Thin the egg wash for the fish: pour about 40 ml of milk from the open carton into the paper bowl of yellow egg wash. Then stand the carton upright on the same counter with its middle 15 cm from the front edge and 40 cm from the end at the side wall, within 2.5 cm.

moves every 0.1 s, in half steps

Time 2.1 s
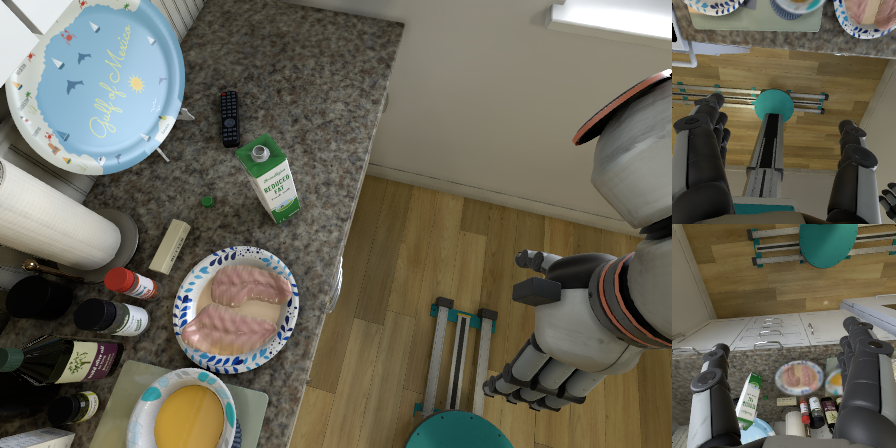C568 R550595260500600500473500404126t500425645i523574647m500574647r477574647e619541306 L493593200500600500526500597126t500576645i523426647m500426647r477426647e489531117

hold
R498500499
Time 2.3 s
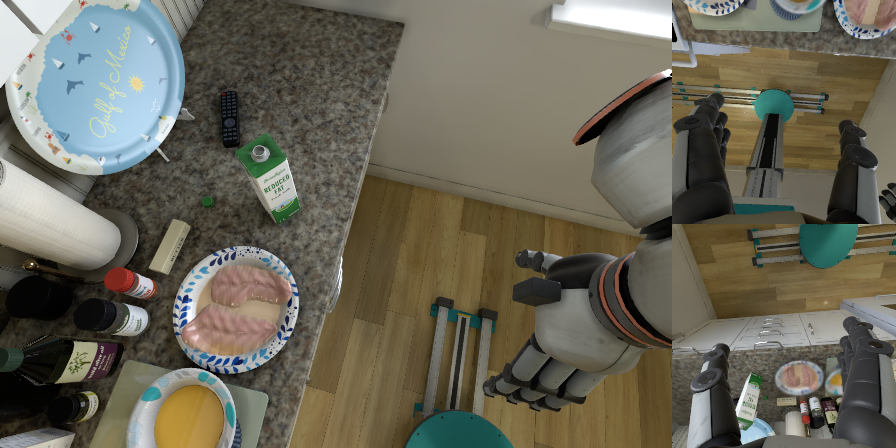C568 R550595260500600500473500404126t500425645i523574647m500574647r477574647e619541306 L493593200500600500526500597126t500576645i523426647m500426647r477426647e489531117

R494502498497498503500
R485506493492498506500
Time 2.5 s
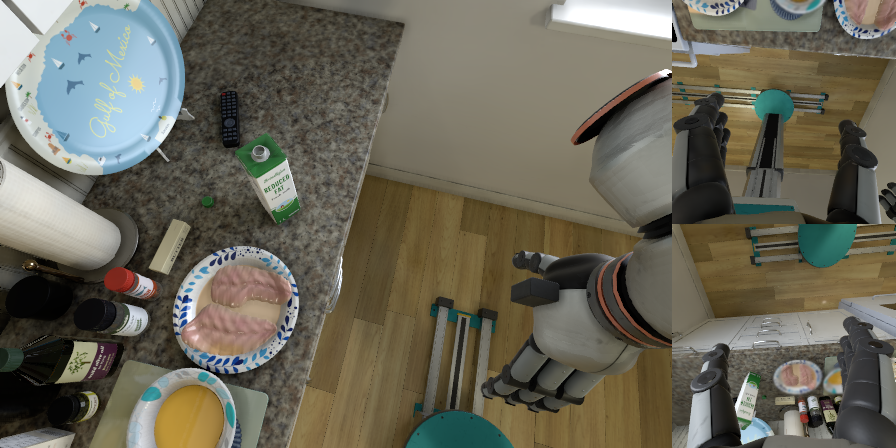C568 R549595259498600498474498403126t500425645i523574647m500574647r477574647e619541306 L493593200500600500526500596126t500576645i523426647m500426647r477426647e489531117

R476508488484496510500e505514504
R467510485478494516500e510518503
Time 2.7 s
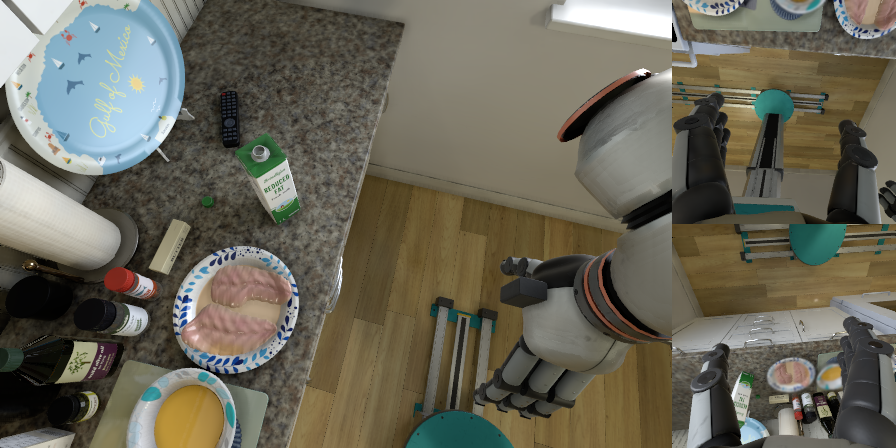C568 R545596258494599491476490403126t500425645i523574647m500574647r477574647e619543307 L493593200500600500526500596126t500576645i523426647m500426647r477426647e489531117

R457510482474494521500e510530507
R448510479473494527500e508538509
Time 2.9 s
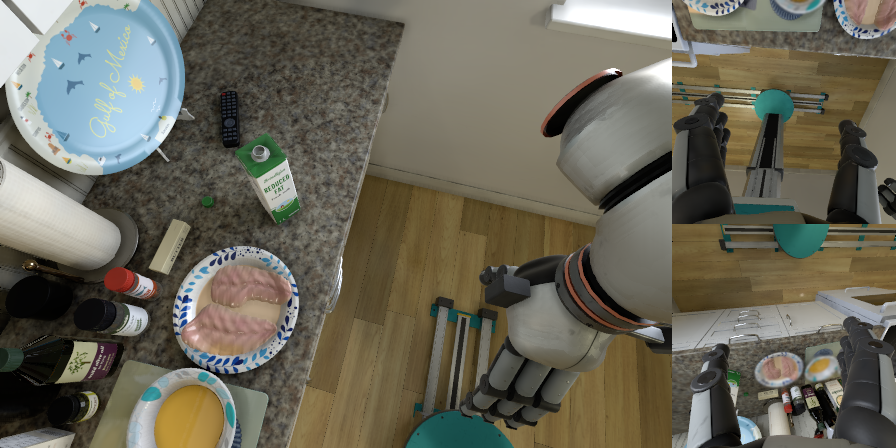C568 R540597255486597481480479404126t500425645i523574647m500574647r477574647e620545307 L493593200500600500526500596126t500576645i523426647m500426647r477426647e489531117

R436508477469494532500e509544511
R424502480466494540500e509552511
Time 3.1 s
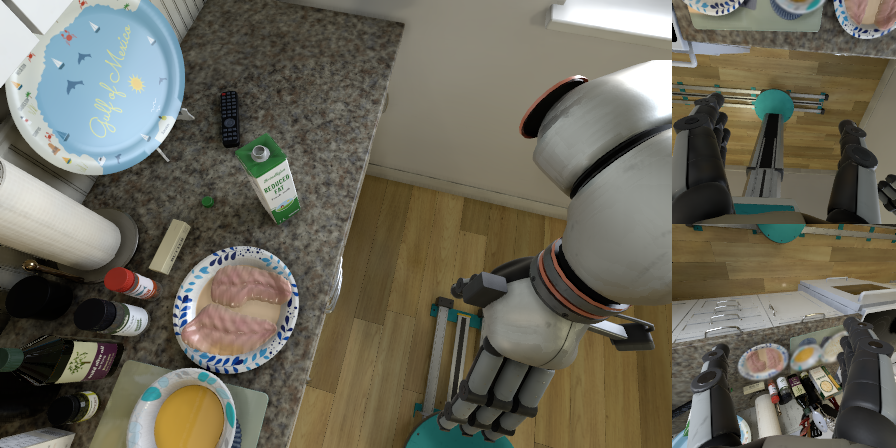C568 R532598252475592469486465407126t500425645i523574647m500574647r477574647e621549308 L493593200500600500526500596126t500576645i523426647m500426647r477426647e489531117

R416496486466496546500e509560511
R409490494467500550500e509566511
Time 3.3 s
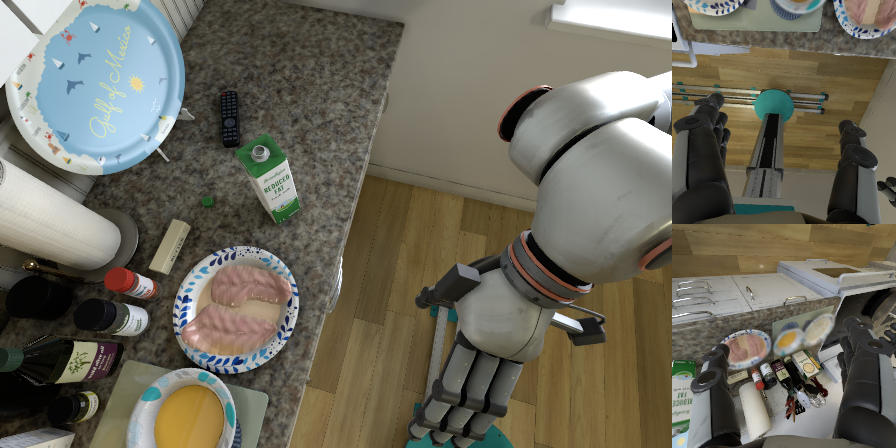C568 R523597251460581458494452413126t500425645i523574647m500574647r477574647e621555309 L493593200500600500526500596126t500576645i523426647m500426647r477426647e489531117

R405486503468506555500e506570508
R398484516471512558500e500572506
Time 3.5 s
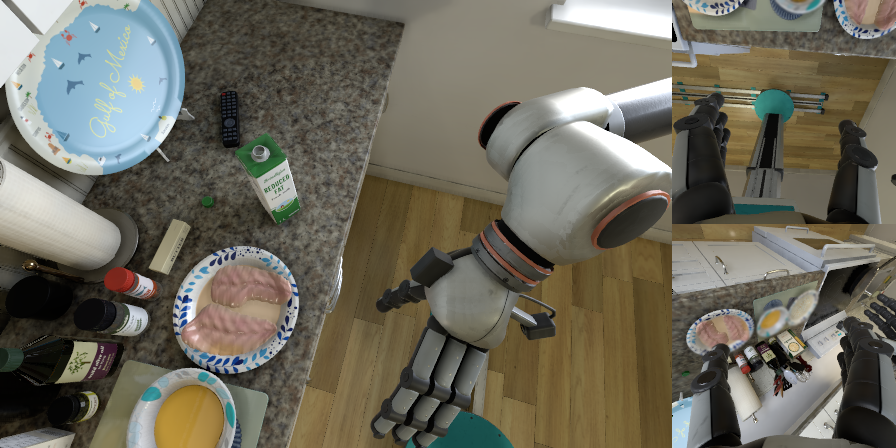C568 R512595252443566451503442419126t500425645i523574647m500574647r477574647e622561310 L493593200500600500526500596126t500576645i523426647m500426647r477426647e489531117

R396482530477518560500e496578507
R397486547481524559500e492578504 Le499498502
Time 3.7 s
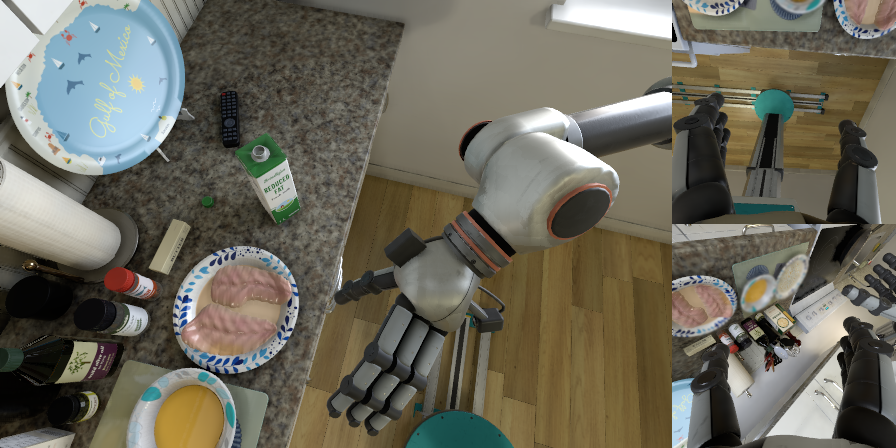C568 R500593256427548451510437423126t500425645i523574647m500574647r477574647e622569311 L493593200500600500526500596126t500576645i523426647m500426647r477426647e489531117

R403492561486532558500e487574500
R410502572493540556500e486574498
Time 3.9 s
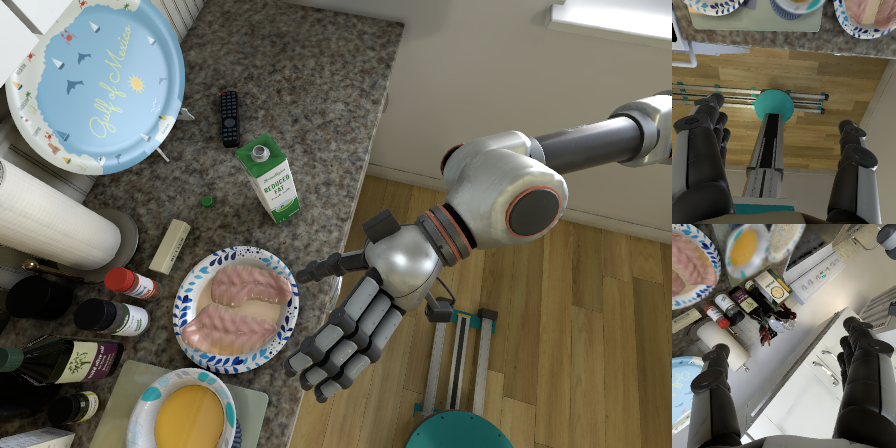C568 R490592264414529459514436425126t500425645i523574647m500574647r477574647e620578311 L493593200500600500526500596126t500576645i523426647m500426647r477426647e489531117

R421518584497546549500e483570495
R433530590502550540500e477570493
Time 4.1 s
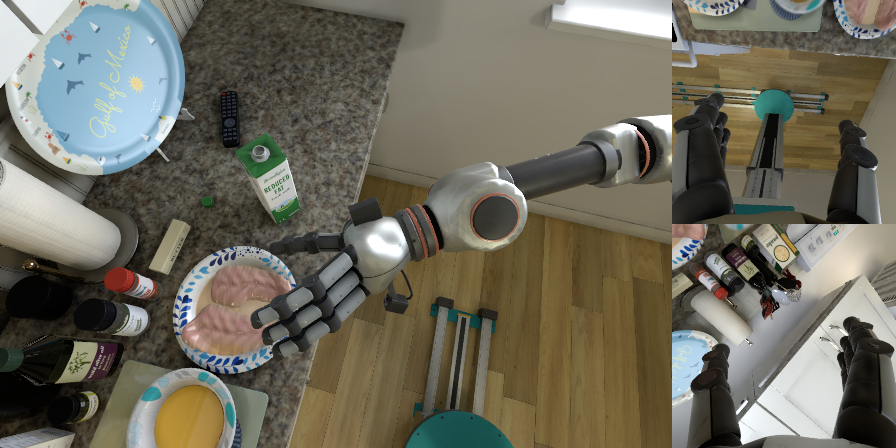C568 R481594273404513474512437423126t500425645i523574647m500574647r477574647e618586310 L493593200500600500526500596126t500576645i523426647m500426647r477426647e489531117

R447550594509556530500e471568491
R460558586513558525500e466562489
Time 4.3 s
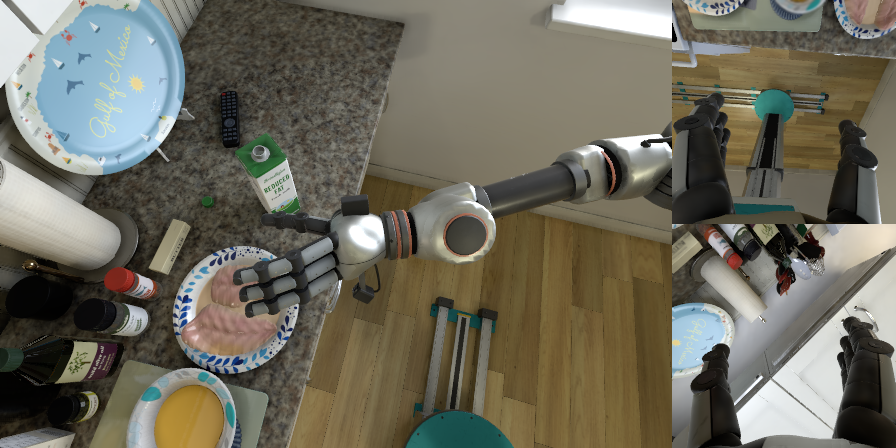C568 R476599284400503495503441419126t500425645i523574647m500574647r477574647e615594309 L493593200500600500526500596126t500576645i523426647m500426647r477426647e489531117

R473572579516560516500
R486582569519558506500
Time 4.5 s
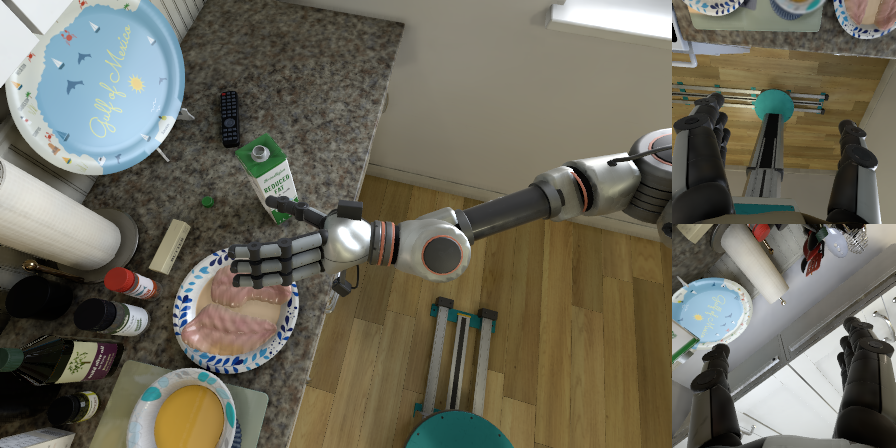C568 R473607293401498516487447416126t500425645i523574647m500574647r477574647e611600308 L493593200500600500526500596126t500576645i523426647m500426647r477426647e489531117

R496586558521556498500e460556481
R507584544521554492500e455546482
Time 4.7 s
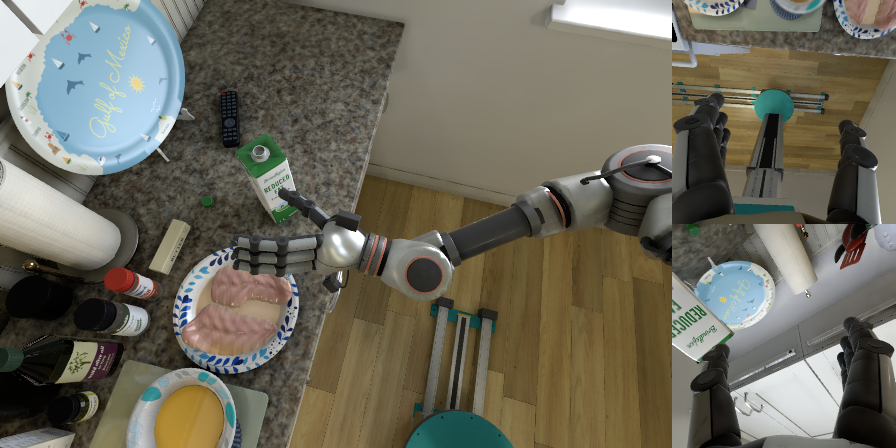C568 R473617299407497536470454417126t500425645i523574647m500574647r477574647e607607306 L493593200500600500526500596126t500576645i523426647m500426647r477426647e489531117

R513582531523550486500e456546480
R519578521523546482500e456544480
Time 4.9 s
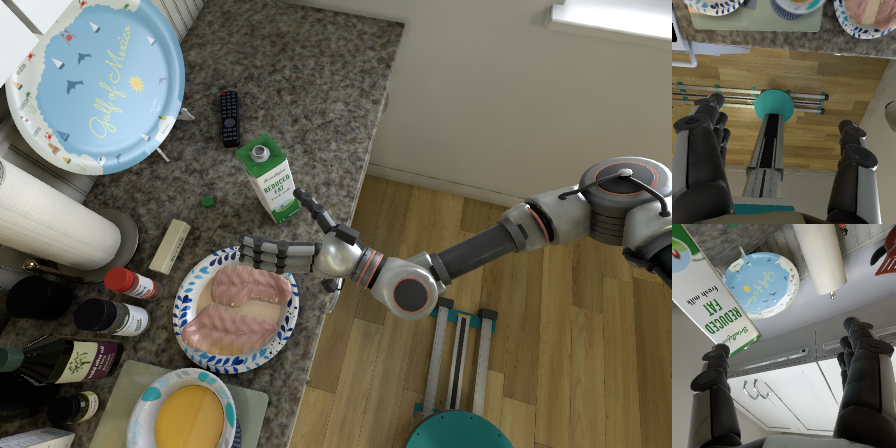C568 R475626302414499551453463420126t500425645i523574647m500574647r477574647e603611304 L493593200500600500526500596126t500576645i523426647m500426647r477426647e489531117

R524570512521542479500e458536480
R526560504521538479500e461532479
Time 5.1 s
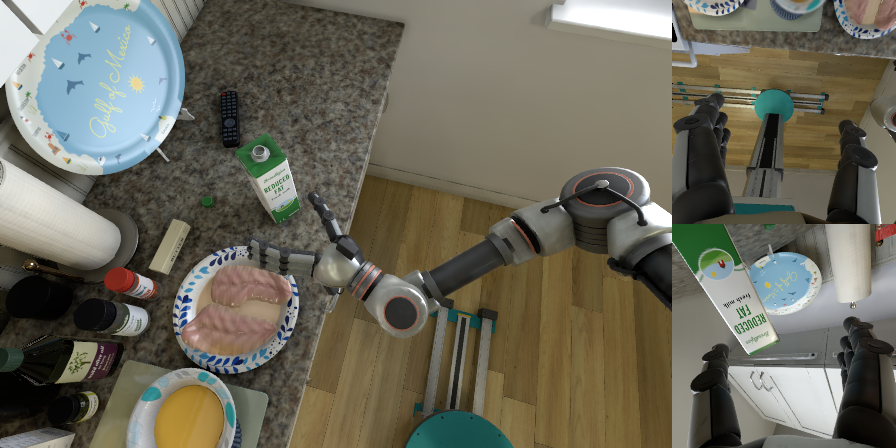C568 R478633304423500564439474426126t500425645i523574647m500574647r477574647e598615302 L493593200500600500526500596126t500576645i523426647m500426647r477426647e489531117

R526550498521534479500e462530480
R525542493519528481500e466526481
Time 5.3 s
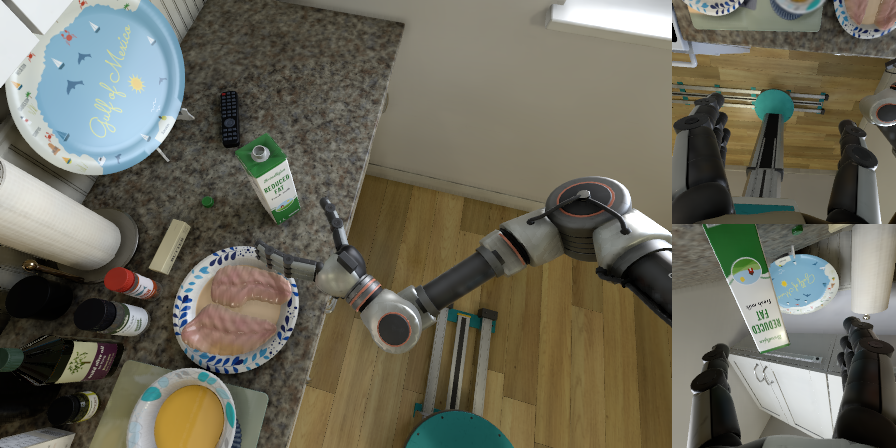C568 R481638304431500572429485432126t500425645i523574647m500574647r477574647e594618300 L493593200500600500526500596126t500576645i523426647m500426647r477426647e489531117

R523534493516524482500e471520485
R519526492513520485500e475516486
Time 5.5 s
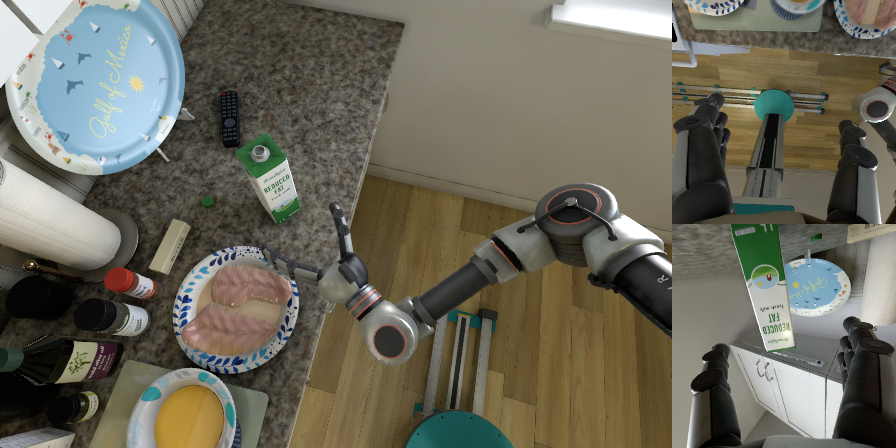C568 R484642303437500578423493437126t500425645i523574647m500574647r477574647e592620298 L493593200500600500526500596126t500576645i523426647m500426647r477426647e489531117

R515518492510514488500e480512490
R511512493507510492500e487506494
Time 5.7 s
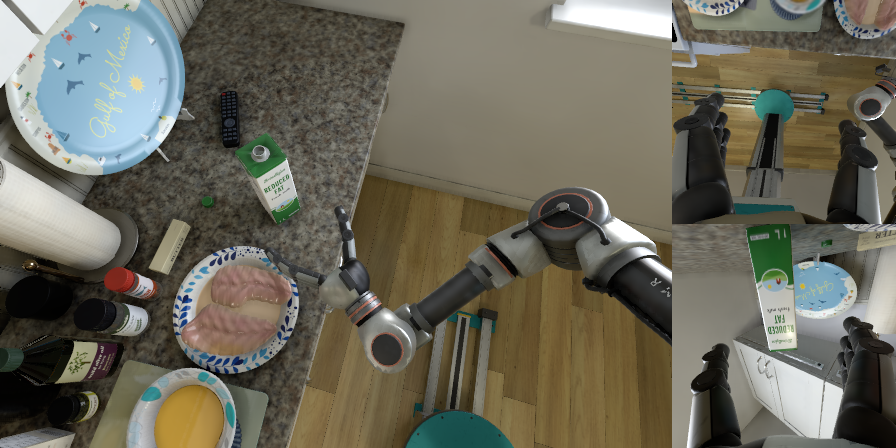C568 R486643302441500580420499441126t500425645i523574647m500574647r477574647e590621297 L493593200500600500526500596126t500576645i523426647m500426647r477426647e489531117

R508506496
R503502499501502498500
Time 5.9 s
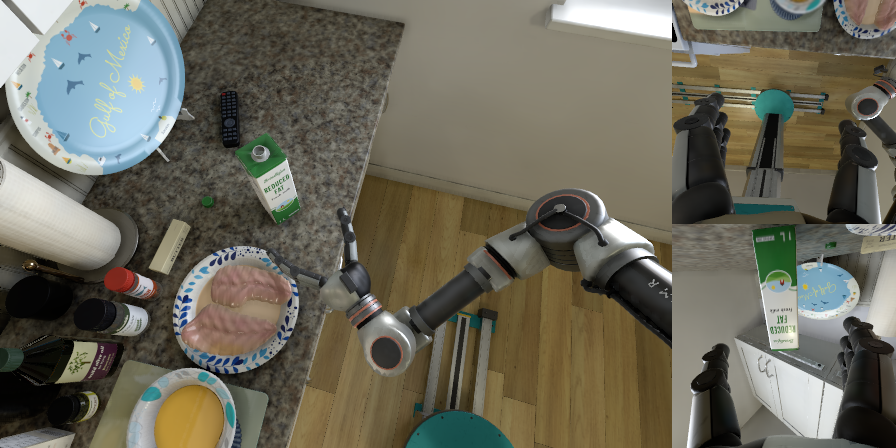C568 R486644302442500581419500442126t500425645i523574647m500574647r477574647e589622297 L493593200500600500526500596126t500576645i523426647m500426647r477426647e489531117

hold
hold
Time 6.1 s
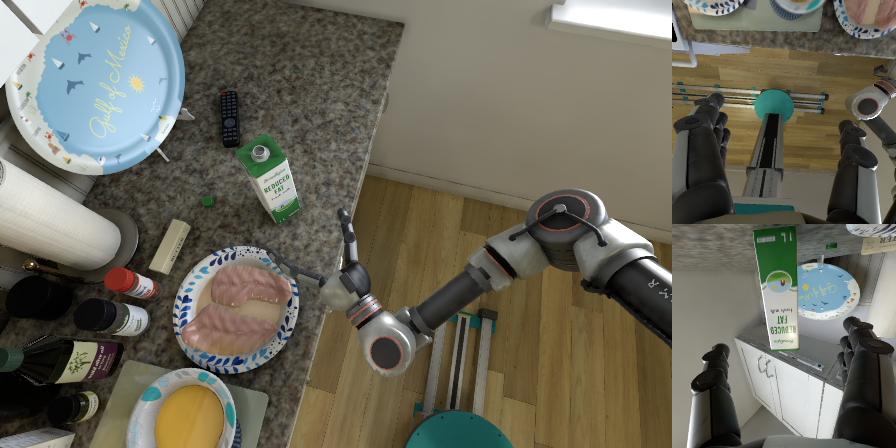C568 R486644302442500581419500442126t500425645i523574647m500574647r477574647e589622297 L493593200500600500526500596126t500576645i523426647m500426647r477426647e489531117

R496500507t500505500i500495500m500495500r500495500 L494504494501500503500
R489502513 L488512486503500505500
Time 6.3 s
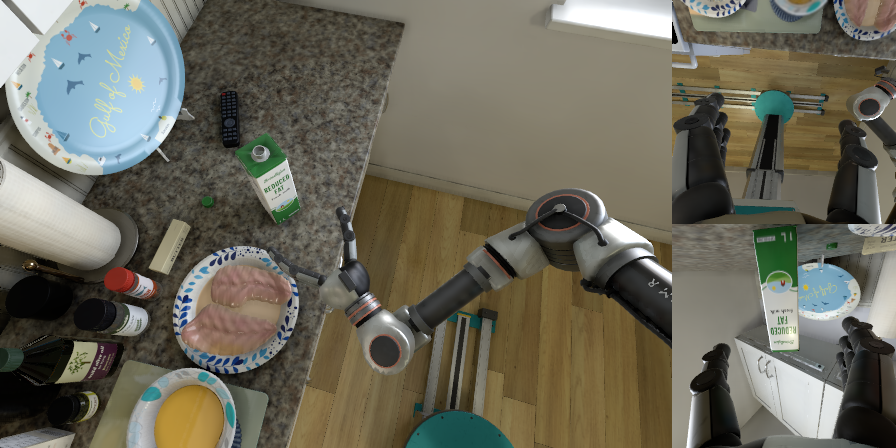C568 R486644303442500581419500442126t500427645i523571647m500571647r477571647e589622297 L492594199499600501526500596126t500576645i523426647m500426647r477426647e489531116

R482502524i500496500m500496500r500496500 L476522476503500511500
R476504536t500503500i500496500m500496500r500496500 L463530463503500516500
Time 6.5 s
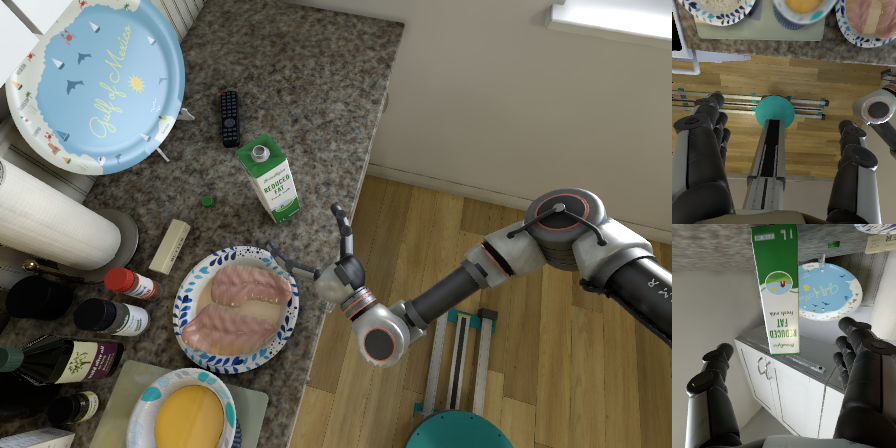C568 R483644306442500581419500442121t500430645i523568647m500568647r477568647e588622297 L489597196494600502526500596126t500576645i523426647m500426647r477426647e488531113

R470504547t500503500i500496500m500496500r500496500 L456536454505500518500
R464506554t500503500i500496500m500496500r500496500 L451542449506500521500
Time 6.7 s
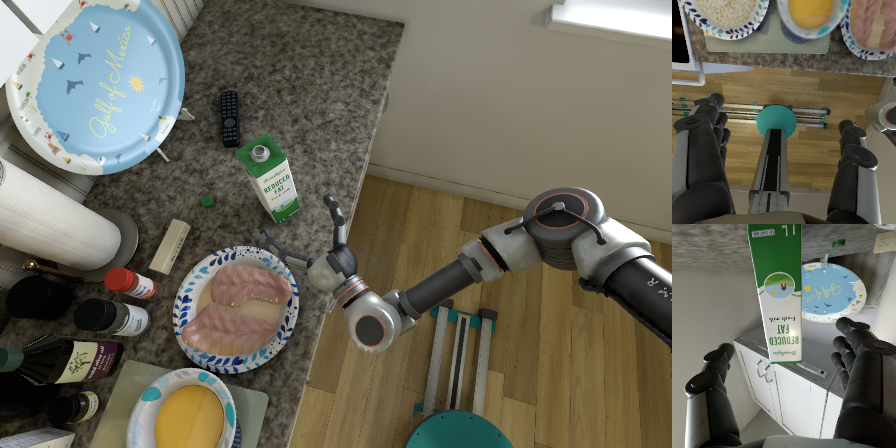C568 R480645312442500581419500442116t500432645i523565647m500565647r477565647e587621297 L484601191486599504526500596126t500576645i523426647m500426647r477426647e487531108

R461506557498502499500t500503500i500496500m500496500r500496500 L448544446505500523500
R463506557t500503500i500496500m500496500r500496500 L448544446505500523500
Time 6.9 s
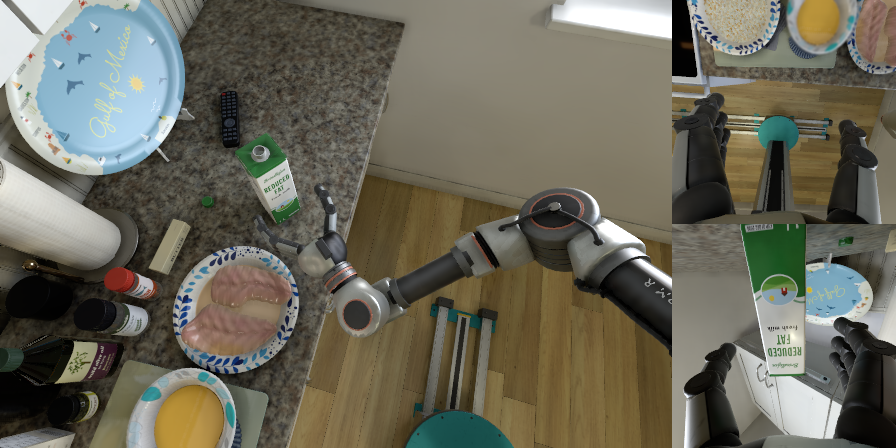C568 R475646318443500582418500443112t500433646i523563647m500563647r477563647e585621297 L478606185478597506526500596126t500576645i523426647m500426647r477426647e486532101

R466504554t500503499i500496499m500496499r500496499 L449544448505500523500e497500451
R470504547t500503499i500496499m500496499r500496499 L451542449505500523500e498500453
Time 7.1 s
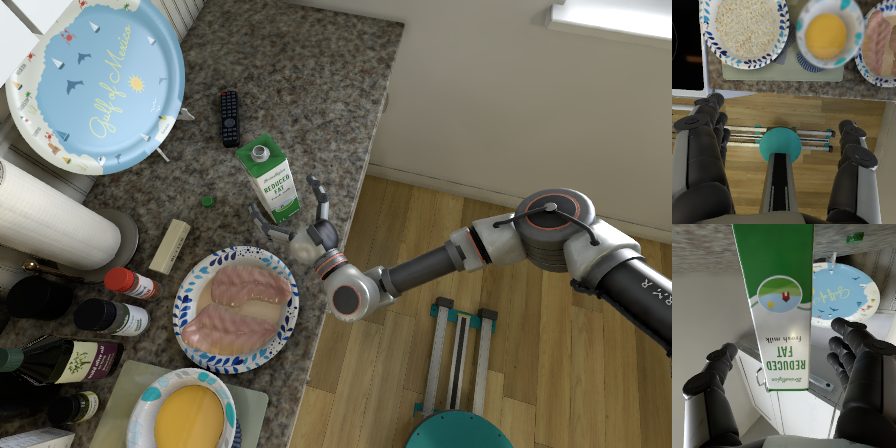C568 R472646324443500582418500443107t500435645i523560647m500560647r477560647e582620296 L472611179470595509527500596126t500576645i523426647m500426647r477426647e485532096

R475506540t500503500i500496500m500496500r500496500 L456538454506500521500e498504460
R477504533t500504500i500495500m500495500r500495500 L462534461505500516500
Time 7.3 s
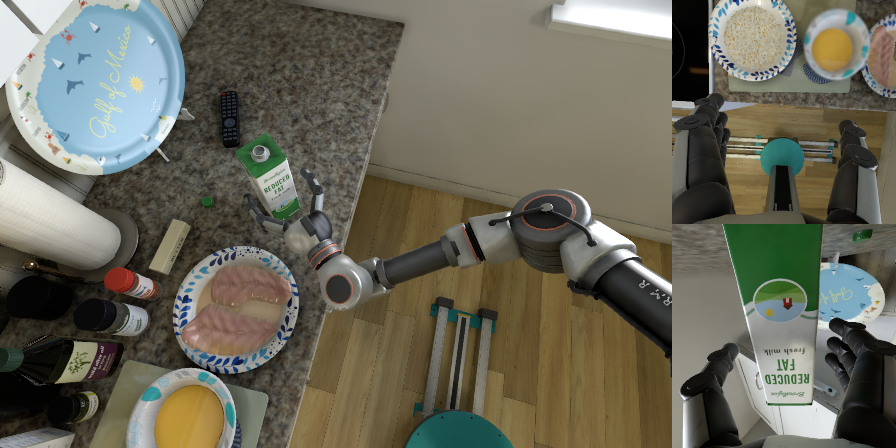C568 R469647328443500582418500443104t500437645i523558647m500558647r477558647e580620296 L467615174463592511527499596126t500576645i523426647m500426647r477426647e485533091

R482504524t500504500i500494500m500494500r500494500 L472524470503498511500
R488502519t500505500 L483514482501498509500
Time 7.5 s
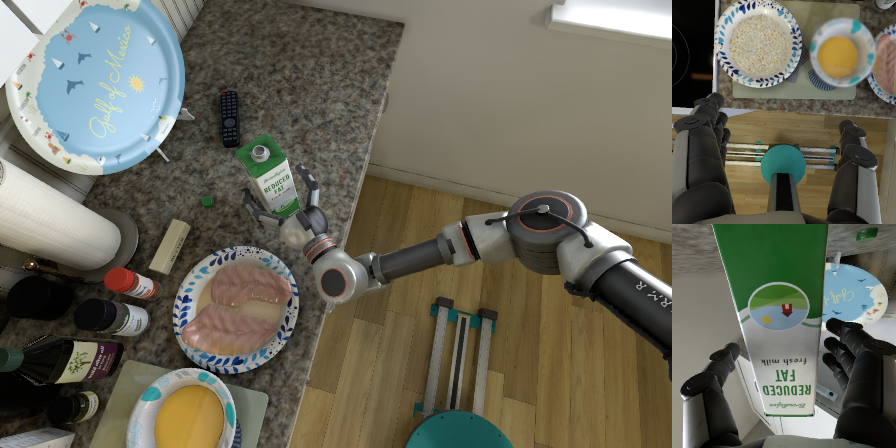C568 R467647331443500582418500443097t500439645i523554646m500554646r477554646e579620295 L464617171459591512526499597126t500576645i523426647m500426647r477426647e485534088

R491502514t500504500i500495500m500495500r500495500 L494506494
R496502507t500504500i500494500m500494500r500494500
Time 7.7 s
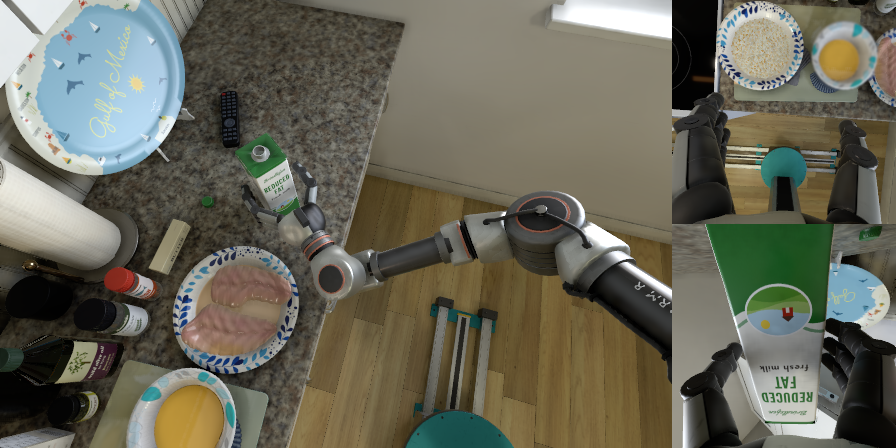C568 R466647332443500582418500443092t500441645i523551646m500551646r477551646e578620295 L464618171458590512526500597126t500576645i523426647m500426647r477426647e485534087

Rt500504500
R500500500t500505500i500495500m500495500r500495500
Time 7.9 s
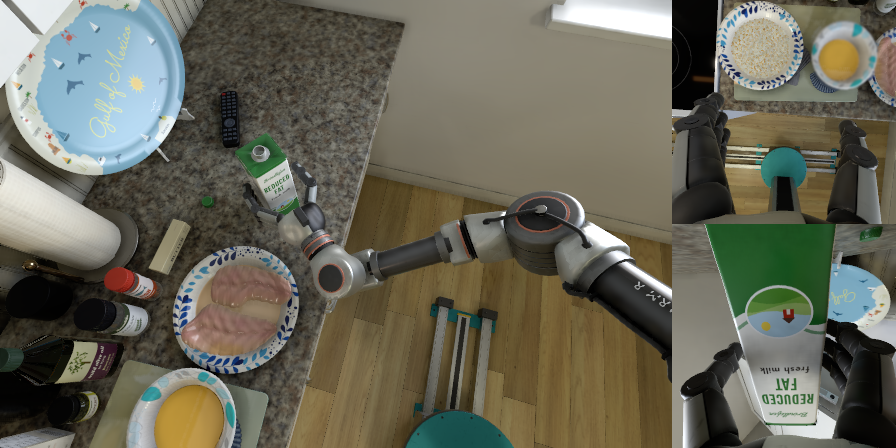C568 R466647332443500582418500443087t500443645i523548646m500548646r477548646e578620295 L464618171458590511526500597126t500576645i523426647m500426647r477426647e485534087

Rt500505500i500495500m500495500r500495500
Rt500505500i500495500m500495500r500495500
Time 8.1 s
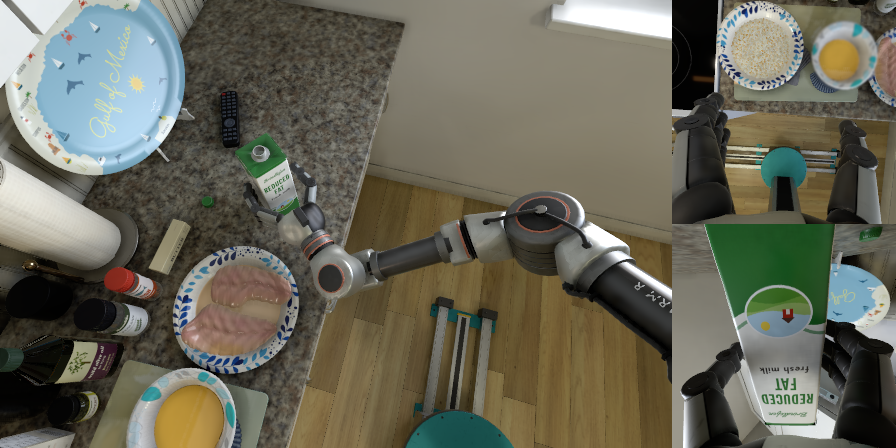C568 R466647332443501582418500443082t500446645i523545646m500545646r477545646e578620295 L464618171458590511526500597126t500576645i523426647m500426647r477426647e485534087

Rt500505500i500495500m500495500r500495500
Rt500506500i500495500m500495500r500495500 L500500500
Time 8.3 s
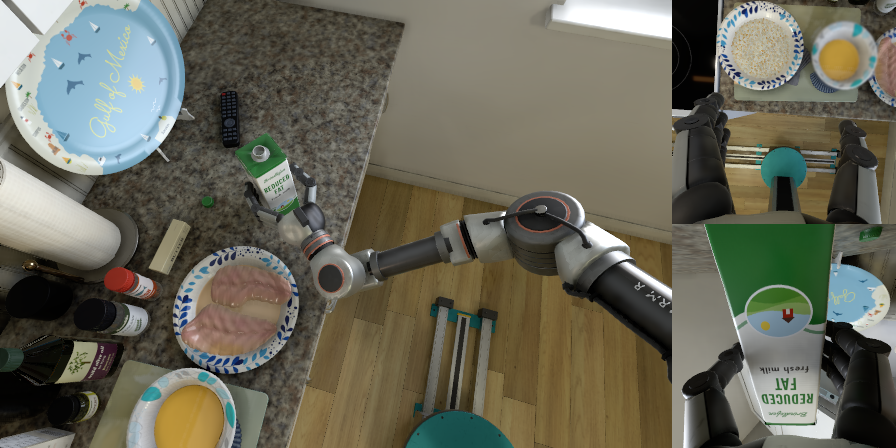C568 R466647332443501582418500443077t500449645i523543646m500543646r477543646e578620295 L464618171458590511526500597126t500576645i523426647m500426647r477426647e485534087

Rt500506500i500495500m500495500r500495500
Rt500505500i500500501m500495500r500495500
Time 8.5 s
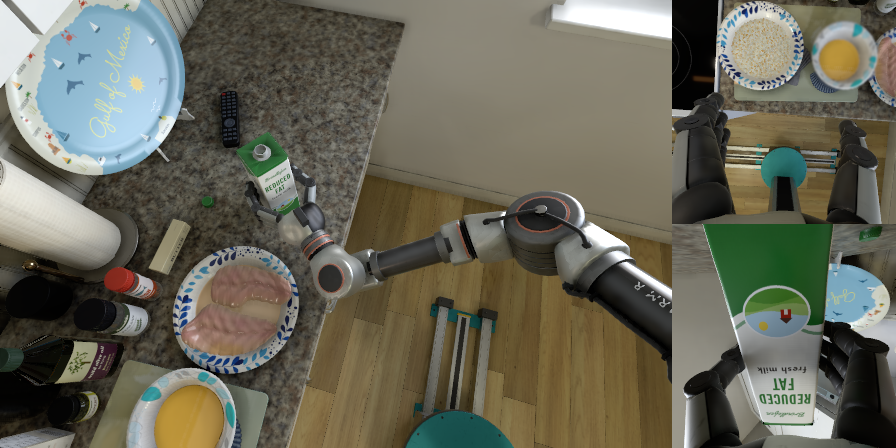C568 R466647332443501582418500443071t500452645i523541646m500540646r477540646e578620295 L464618171458590511526500597126t500576645i523426647m500426647r477426647e485534087

Rt500505500i500501500m500495500r500495500
Rt500504500m500500501r500495500
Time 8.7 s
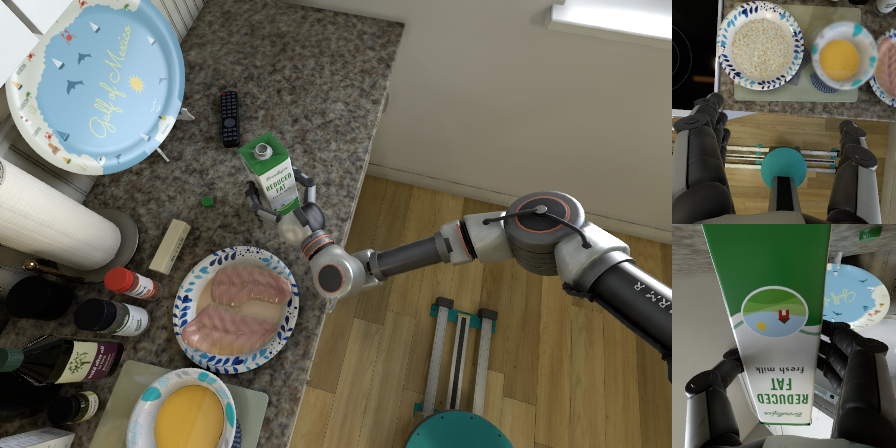C568 R466647332443500582418500443067t500454645i523542647m500539647r477538646e578620295 L464618171458590511526500597126t500576645i523426647m500426647r477426647e485534087

Rt500505500m500501500r500495500
Rt500502500i500499500m500498500r500499500
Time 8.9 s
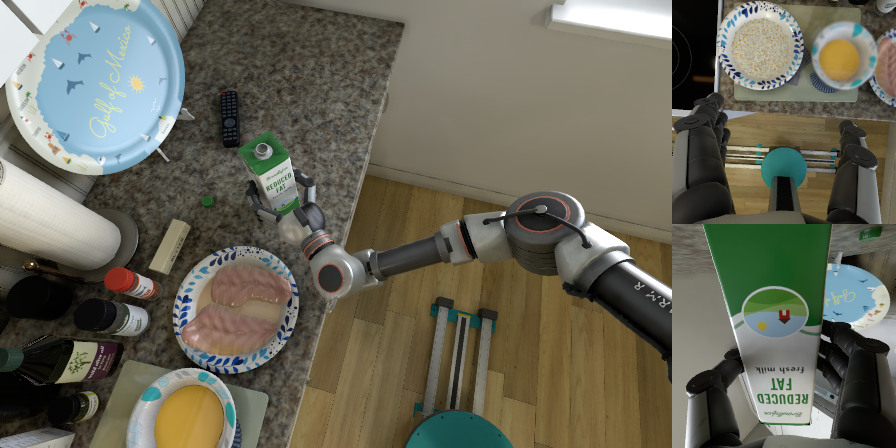C568 R466647332443501582418500443067t500455645i523542647m500540647r477538647e578620295 L464618171458590511526500597126t500576645i523426647m500426647r477426647e485534087

Rt500507500i500496500m500495500r500496500
R500498500t500512499i500493500m500493499r500493499
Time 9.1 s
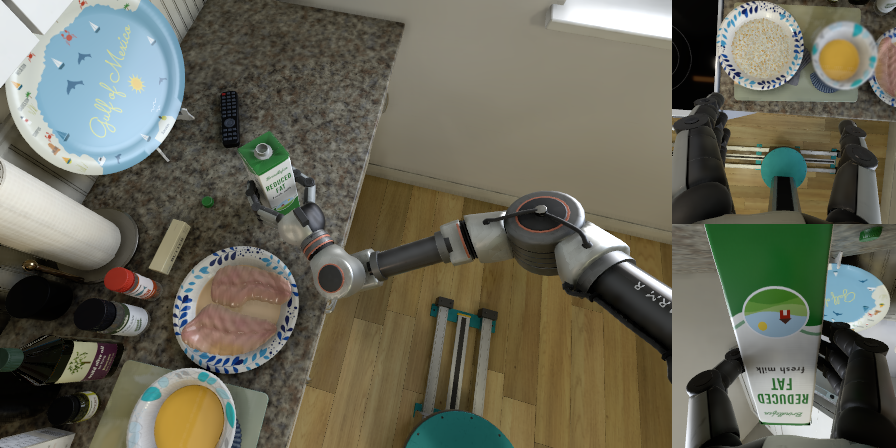C568 R466647332443501582418500443065t500456645i523540647m500539647r477538647e578620295 L464618171458590511526500597126t500576645i523426647m500426647r477426647e485534087

R500492500t500513499i500493500m500493499r500492499
R499480502t500514498i500493499m500491499r500490499
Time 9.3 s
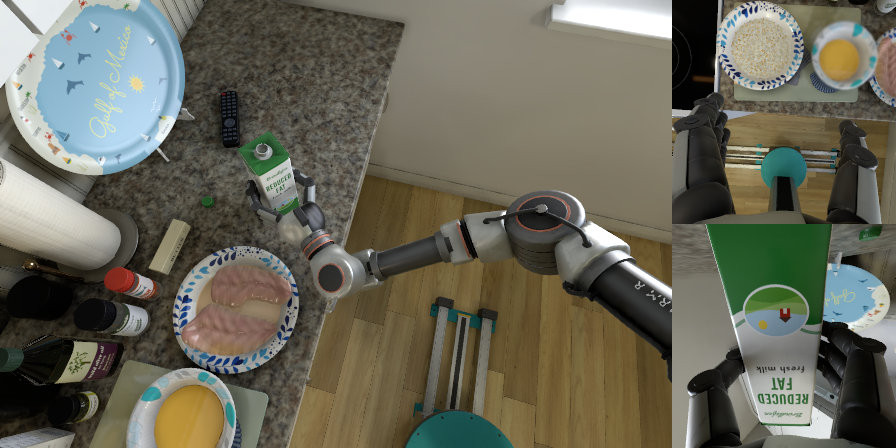C568 R466646332443501582418500443063t500457645i523539647m500538647r477537646e578620295 L463618171458590511526500597126t500576645i523426647m500426647r477426647e485534087

R499460502i500493499m500491499r500490499e504478514
R503444499m500491499
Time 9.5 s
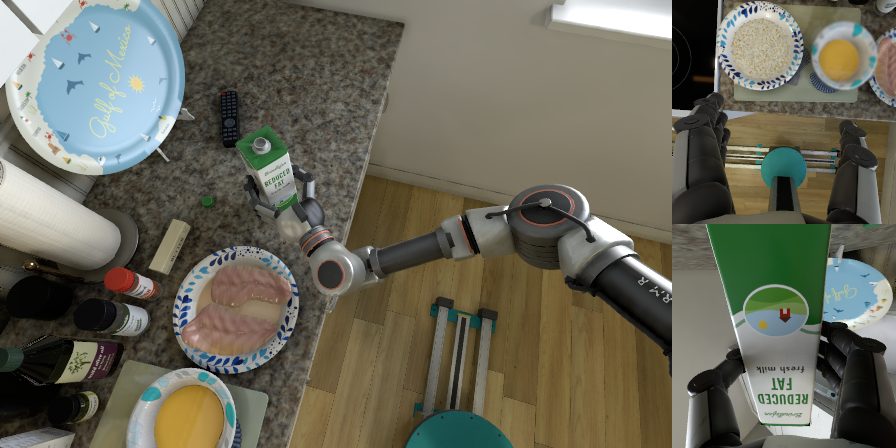C568 R466642332443501582418500443062t500458645i523538646m500537647r477536647e578618296 L463618171458590511526500597126t500576645i523426647m500426647r477426647e485534087

R501436498
R500440500
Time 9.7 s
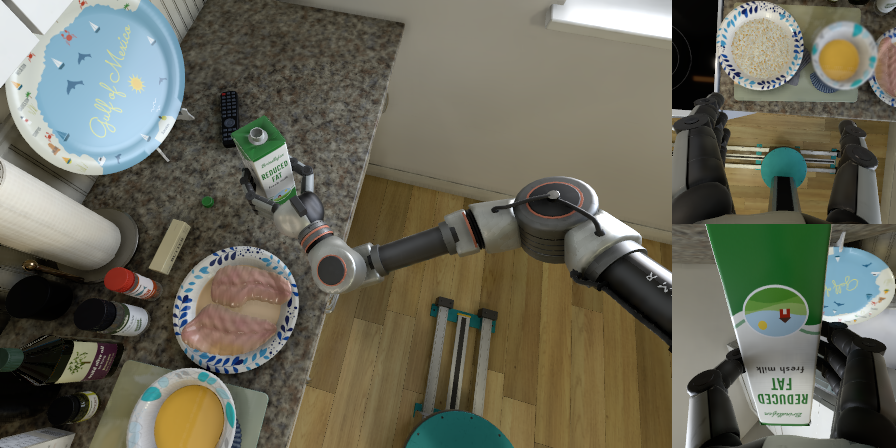C568 R466635332443501582418500443062t500458645i523538646m500537647r477536647e579615298 L464618171458590511526500597126t500576645i523426647m500426647r477426647e485534087

R500454500
R500470500
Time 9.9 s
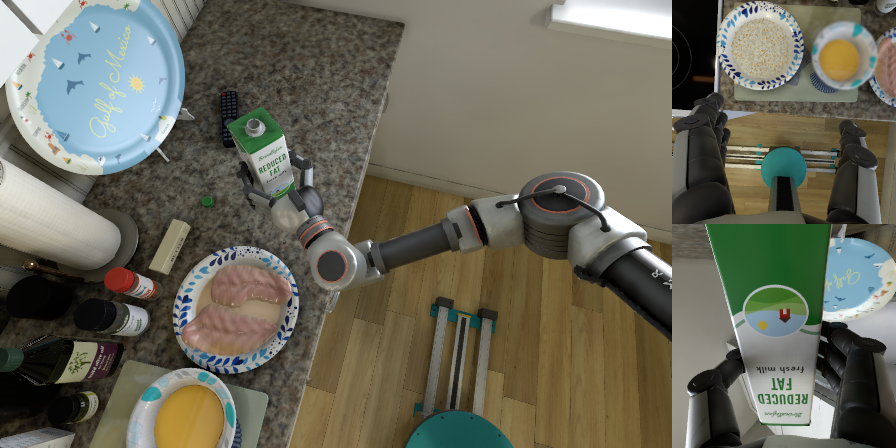C568 R466631332443501582418500443062t500458645i523538646m500537647r477536647e580613299 L464618171458590511526500597126t500576645i523426647m500426647r477426647e485534087

hold
hold
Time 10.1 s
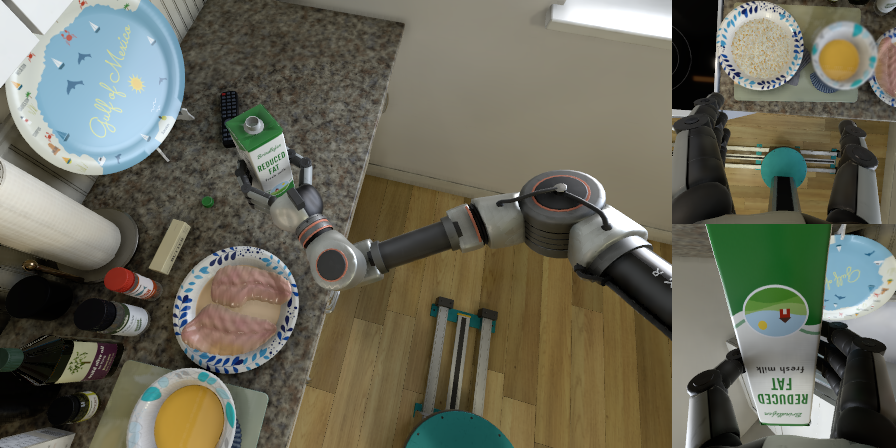C568 R466630332443501582418500443062t500458645i523538646m500537647r477536647e580613300 L463618171458590511526500597126t500576645i523426647m500426647r477426647e485534087

hold
R499498489503496499500
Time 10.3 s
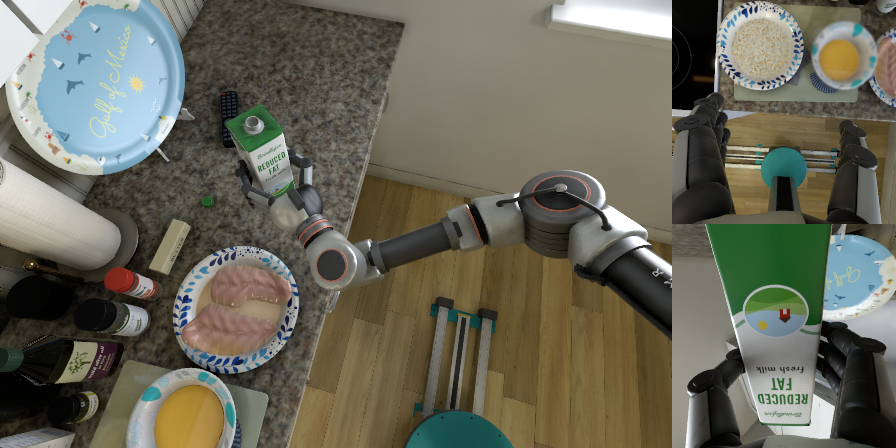C568 R466630332442501582418500442062t500458645i523538646m500537647r477536647e580613300 L463618171458590511526500597126t500576645i523426647m500426647r477426647e485534087

R494498479507494498500
R489500461510488495500
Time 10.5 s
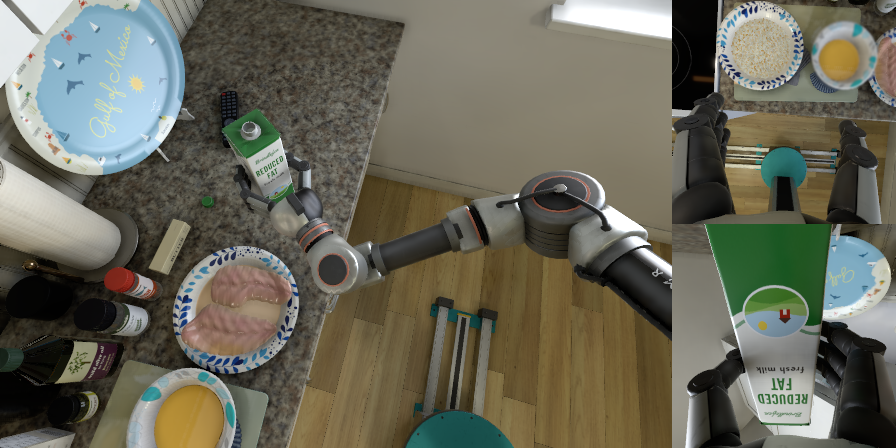C568 R465630329440499580420503440062t500458645i523538646m500537647r477536647e580613299 L464618171458590511526500597126t500576645i523426647m500426647r477426647e485534087

R484502445516484490500
R480502431521480488500e494498500
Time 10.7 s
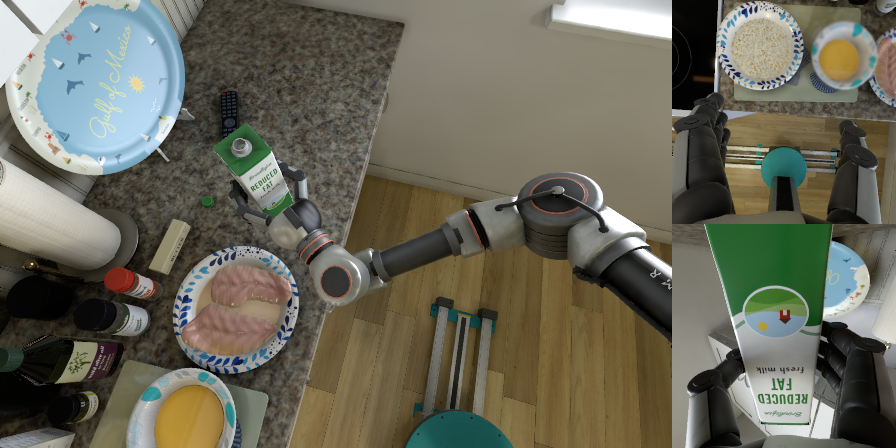C568 R463630322434496575425511435062t500458645i523538646m500537647r477536647e580614299 L464618171458590511526500597126t500576645i523426647m500426647r477426647e485534087

R476500423521476486500e494496500
R476500419521474486500e494498498
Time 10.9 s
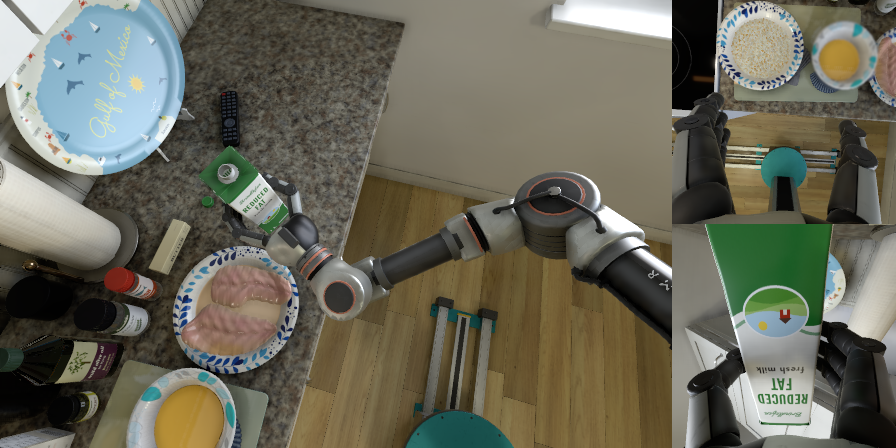C568 R460631313427495569432520429062t500458645i523538646m500537647r477536647e579613299 L463618171458590511526500597126t500576645i523426647m500426647r477426647e485534087

R476502419521474486500e490498497
R475502421523476486500e488498498
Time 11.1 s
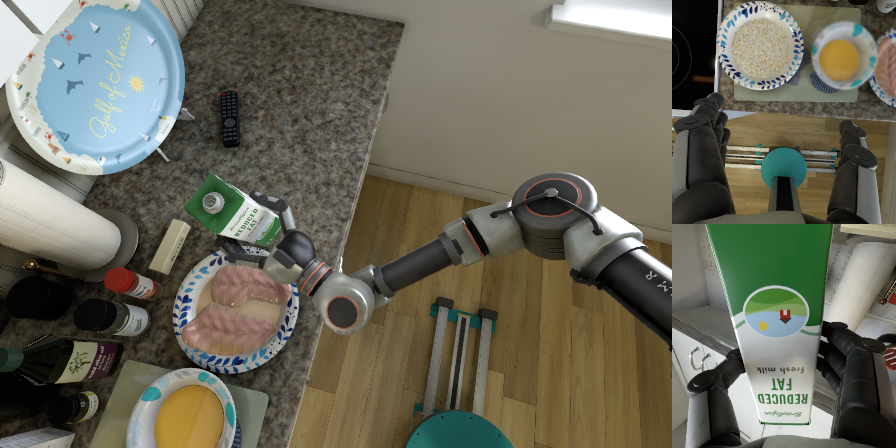C568 R457631304421493561440530425062t500458645i523538646m500537647r477536647e578613299 L464618171458590511526500597126t500576645i523426647m500426647r477426647e485534087

R475502421523476486500e486498498
R475502421522474484500e486496498
